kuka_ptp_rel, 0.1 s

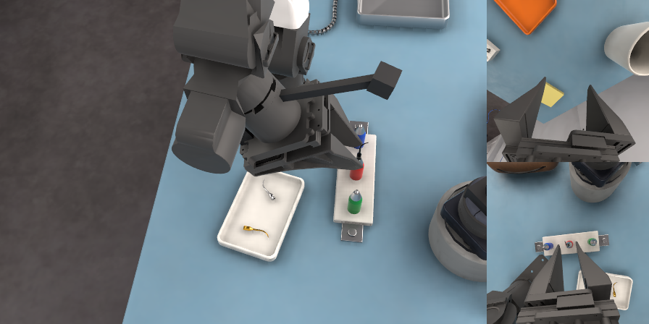R joints 39 -24 149 63 61 73, 65 -140 906, -41 30 -86, 59 81 0, 28. L joints 1 26 75 80 91 1, 397 296 959, -3 2 -100, 0 100 2, 75. Camera 334 140 1470, -24 -50 -83, -85 52 -7

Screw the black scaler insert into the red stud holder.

R: PTP_REL {A1 2.82, A2 5.41, A3 -3.99, A4 1.03, A5 1.39, A6 -6.38}
